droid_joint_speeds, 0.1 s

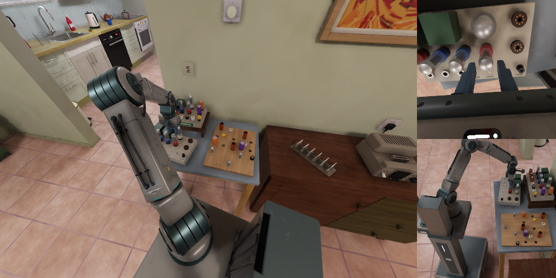R joints 27 40 -34 98 28 50 14, 394 -415 160, 0 0 -100, -100 -5 0, 34. Torso joints 541. Base. Head -67 47. Camera -45 77 772, 27 -63 -73, -92 -40 0

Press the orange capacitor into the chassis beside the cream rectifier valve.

[0.19, -0.14, -0.07, 0.01, -0.09, 0.12, -0.19, 0.69, 0.000, 0.000, 0.000, 0.00, 0.00, 0.00]
